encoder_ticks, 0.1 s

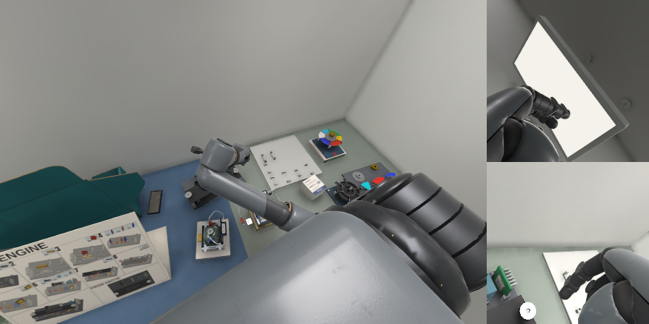R joints 3 15 -33 116 -24 -110 85, 464 -207 1021, 1 0 -100, 50 -87 1, 28, tips 17 16 124, 26 77 125, 6 44 75, -13 41 67. L joints 26 32 40 135 -141 19 -77, 369 298 1714, 26 -60 76, -39 -78 -48, 96, tips 17 13 122, 29 -106 123, 6 -107 125, -18 -107 121. Torso joints 831. Base. Head -30 54. Camera 113 -36 1576, 51 -29 -81, -50 -87 0
2084,2221,1677,3362,1770,797,3020,28,17,16,124,26,77,125,6,44,75,-13,41,67,2347,2412,2506,3579,448,2261,1176,96,17,13,122,29,-106,123,6,-107,125,-18,-107,121,831,0,0,2048,1707,2663

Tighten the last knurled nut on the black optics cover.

2071,2206,1671,3389,1746,775,3004,28,17,16,124,27,76,125,6,44,75,-13,41,66,2348,2413,2505,3579,448,2261,1176,96,17,13,122,29,-106,124,6,-107,125,-18,-107,121,831,0,0,2048,1707,2663
